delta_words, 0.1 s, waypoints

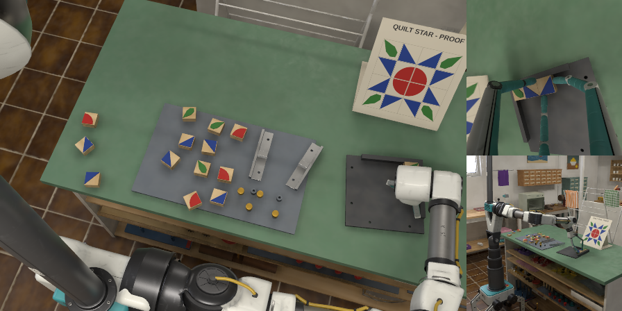R 502 1294 461, 35 91 24, -75 42 -51, 42, tips 0 -27 199, 24 14 200, -24 14 200. Base. Camera 1333, 0 91 41, 100 0 0

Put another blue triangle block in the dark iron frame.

R left 13 up 28 near 5 tipaway 0 open 12t500493500i505502500m494503499 B500500500
